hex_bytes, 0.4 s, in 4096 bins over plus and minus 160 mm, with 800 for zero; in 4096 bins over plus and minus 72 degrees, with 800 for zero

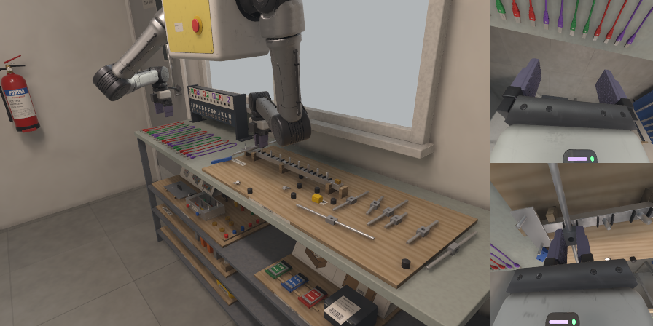R 39 443 1273, 0 100 0, 59 0 -81, 19. L -404 346 1522, 0 100 0, 60 0 -80, 94. Base. Camera 1337, -2 38 92, 100 6 0

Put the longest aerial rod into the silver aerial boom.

7FA8028EB800800800FFF800800800800800800000800800800
